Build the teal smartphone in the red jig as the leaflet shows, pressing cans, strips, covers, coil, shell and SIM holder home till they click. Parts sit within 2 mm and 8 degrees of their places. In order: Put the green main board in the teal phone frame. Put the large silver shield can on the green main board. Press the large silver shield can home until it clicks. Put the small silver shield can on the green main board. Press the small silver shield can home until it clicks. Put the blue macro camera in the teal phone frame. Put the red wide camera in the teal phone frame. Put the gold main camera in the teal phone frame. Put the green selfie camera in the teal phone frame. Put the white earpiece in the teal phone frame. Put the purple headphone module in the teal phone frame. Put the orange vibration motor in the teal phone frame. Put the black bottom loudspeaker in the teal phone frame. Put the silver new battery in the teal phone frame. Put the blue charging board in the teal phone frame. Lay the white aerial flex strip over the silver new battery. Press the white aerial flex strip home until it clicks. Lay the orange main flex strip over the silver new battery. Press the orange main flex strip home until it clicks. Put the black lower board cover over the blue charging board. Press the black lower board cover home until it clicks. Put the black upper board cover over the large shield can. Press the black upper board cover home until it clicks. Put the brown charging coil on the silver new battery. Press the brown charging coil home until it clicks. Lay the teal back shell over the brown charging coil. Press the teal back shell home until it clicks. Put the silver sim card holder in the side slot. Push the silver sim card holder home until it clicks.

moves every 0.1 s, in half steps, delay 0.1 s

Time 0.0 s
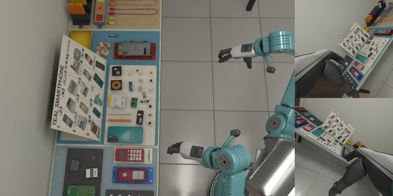C572 R584794382500600500404500528096t515488623i521606624m504606625e660794386 L531763287500600500596500472096t515512623i521394624m504394625e555757221

hold
R500496500 L500496500
R503488500e504488499 L503488500e497498506
R504478499e509476498 L504478499e494490508
R504468499e512464495 L504468499e497482508
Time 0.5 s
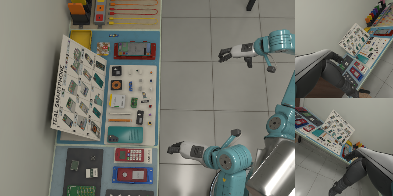C572 R584792382499600500404500528096t515488623i521606624m504606625e660791385 L531760287500600500596500472096t515512623i521394624m504394625e555756222

R501460499501500501500e513452494 L504460499e504474510
R500452500e515442489 L503452500500500503500e509468513
R500448500e513438488 L501446499e513466515
R501454499e512444492 L500452500500500500500e514466512
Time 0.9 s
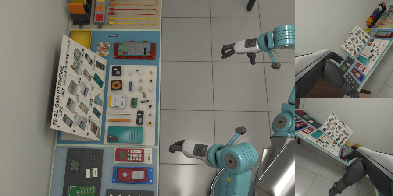C572 R584782382499600500404499528096t515488623i521606624m504606625e663779383 L532750287499600500596501472096t515512623i521394624m504394625e557749225

R500456500e512446492 L500456500e514464509
R500456500e512446492 L500458500e512464508
R500460500e510450493 L500460500e510466505
R500460500e509452495 L500460500e510466505
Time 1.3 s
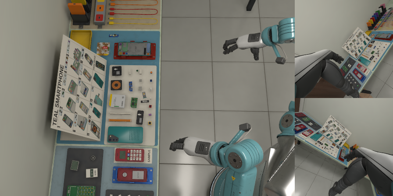C572 R585772382499600500404499528096t515488623i521606624m504606625e666767381 L532740287499600500596501472096t515512623i521394624m504394625e560741226

R500458500e509450495 L499458501e512464508
R500458500e509450495 L499460501e511464506
R500458500e509448495 L500460500e511464506
R499460501e509450495 L500460500e511464506
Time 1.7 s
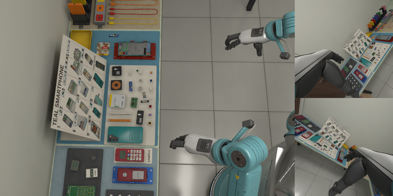C572 R585763382499600500404499528096t515488623i521606624m504606625e667756380 L532731287499600500596501472096t515512623i521394624m504394625e563734228

R499460501e506450495 L499458501e514462506
R500458500e506450495 L499458501e514462506
R499458499e506450495 L499458501e512462508
R497460500e506450495 L497458500e511462506
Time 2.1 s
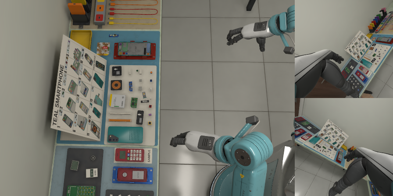C572 R584754382499600500404499528096t515488623i521606624m504606625e669745379 L532722287499600500596501472096t515512623i521394624m504394625e566725229

R499458501e504450496 L497458500e512462508
R500458500e504450496 L499458501e514462509
R500456500e503450494 L499458501e515460508
R499458501e502450496 L499460501e512462508
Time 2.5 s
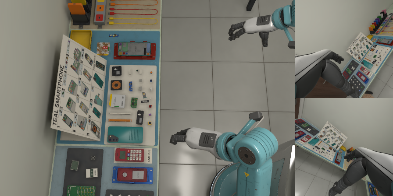C572 R584745382499600500404499528096t515488623i521606624m504606625e670734378 L531713287499600500596501472096t515512623i521394624m504394625e569717231

R497460500e502452496 L500460500e512464510
R497466500e501456499 L497464500e510466508
R499472501499500499500e503462500 L497472500e499472501
R499482501e503472503 L499482501500500500500e492482500
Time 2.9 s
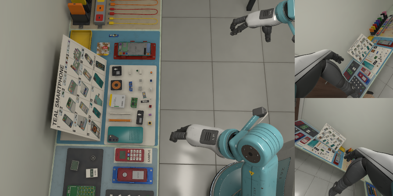C572 R584738382500600500404500528096t515488623i521606624m504606625e670725377 L531706287499600500596501472096t515512623i521394624m504394625e570710232

R497492500e500488503 Le493492501
Re500498503 L497500500
hold
hold
